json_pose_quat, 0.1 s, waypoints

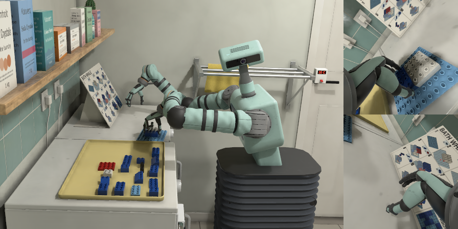R 640 -414 926, -1 0 -100, 86 51 -1, 64, tips 13 1 104, 18 78 105, 3 78 105. L 537 -91 880, 0 0 -100, -99 15 -1, 40, tips 13 -4 105, 13 -75 106, 5 -38 52. Base. Camera 497 1695 1527, -3 -95 -30, -100 2 4
{"right": {"position": [0.640, -0.414, 0.926], "rotation": [0.003, -0.495, -0.869, 0.002], "gripper": 0.064, "thumb": [0.013, 0.001, 0.104], "index": [0.018, 0.078, 0.105], "middle": [0.003, 0.078, 0.105]}, "left": {"position": [0.537, -0.091, 0.880], "rotation": [0.001, -0.652, 0.758, -0.003], "gripper": 0.040, "thumb": [0.013, -0.004, 0.105], "index": [0.013, -0.075, 0.106], "middle": [0.005, -0.038, 0.052]}, "base": [0.000, 0.000, 0.000]}

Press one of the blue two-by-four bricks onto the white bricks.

{"right": {"position": [0.639, -0.414, 0.927], "thumb": [0.012, 0.000, 0.104], "index": [0.018, 0.077, 0.106]}, "left": {"position": [0.541, -0.093, 0.878], "rotation": [0.001, -0.658, 0.753, 0.000], "gripper": 0.025, "thumb": [0.014, -0.024, 0.104], "index": [0.014, -0.056, 0.105]}}
